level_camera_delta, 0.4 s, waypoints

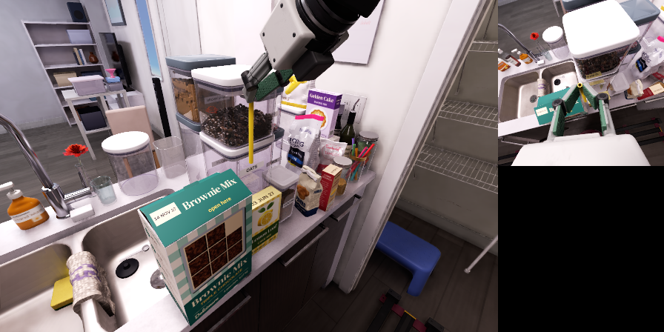R 10 89 374, -42 66 62, 83 2 55, 8. Base. Head -12 32. Camera 557, 0 53 85, 100 0 0

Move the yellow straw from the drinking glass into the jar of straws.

R651549610500537498498
